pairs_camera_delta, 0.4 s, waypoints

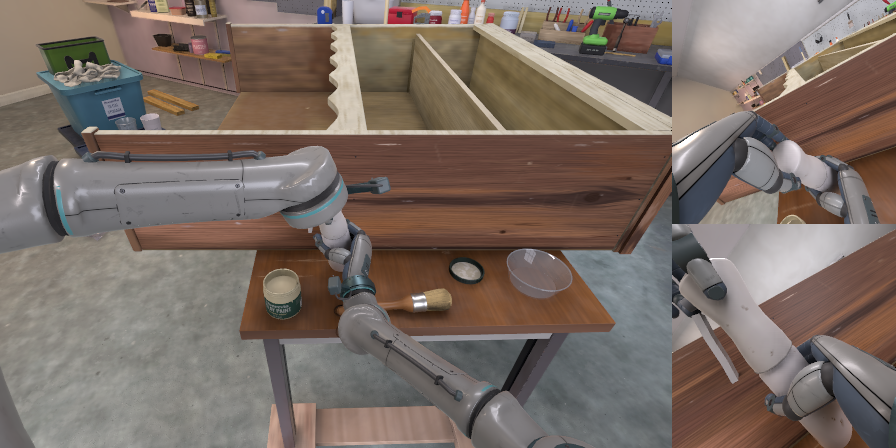R -16 17 761, -68 -39 62, 66 -69 29, 28, tips 18 25 124, 24 70 122, 3 66 125, -12 72 119, -27 79 107. L -17 -35 630, 12 50 86, 21 83 -52, 39, tips 12 -22 127, 24 -77 124, 4 -73 125, -12 -63 119, -28 -74 108. Camera 616, 0 -79 -61

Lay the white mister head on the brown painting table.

R: position x=+0 y=+0 z=-1 rotation rx=-0.1 ry=+0.2 rz=+0.1 grip=-15 thumb thumb_x=+0 thumb_y=+39 thumb_z=-13 index index_x=-1 index_y=-16 index_z=-4 middle middle_x=+1 middle_y=-13 middle_z=-4 ring ring_x=+1 ring_y=-7 ring_z=-1 little little_x=+1 little_y=-6 little_z=+1 | L: position x=+0 y=-1 z=+0 rotation rx=-4.6 ry=-23.9 rz=-41.7 grip=-14 thumb thumb_x=+8 thumb_y=-39 thumb_z=-11 index index_x=-2 index_y=+17 index_z=-2 middle middle_x=+1 middle_y=+13 middle_z=-3 ring ring_x=+0 ring_y=+0 ring_z=+0 little little_x=+0 little_y=+0 little_z=+0
